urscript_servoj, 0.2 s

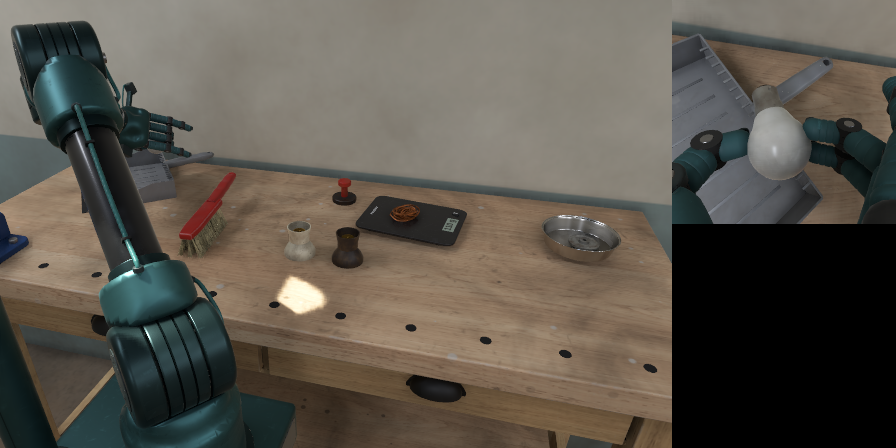R joints -49 44 77 45 20 100, 679 415 113, 76 -14 -63, 1 -97 24, 36, tips 0 -33 129, 35 78 145, 12 21 130, -12 23 131, -35 78 145. Camera -395 -315 562, 85 22 -48, 25 -97 0
servoj([-0.8560, 0.7643, 1.3486, 0.7934, 0.3454, 1.7497])
rq_move(182)
set_thumb([0.000, -0.033, 0.129])
set_index([0.035, 0.078, 0.145])
set_middle([0.012, 0.021, 0.130])
set_ring([-0.012, 0.023, 0.131])
set_little([-0.035, 0.078, 0.145])

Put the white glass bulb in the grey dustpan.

servoj([-0.9523, 0.8695, 1.1842, 0.9406, 0.3991, 1.7361])
rq_move(212)
set_thumb([0.000, -0.027, 0.127])
set_middle([0.012, 0.018, 0.129])
set_ring([-0.012, 0.017, 0.129])
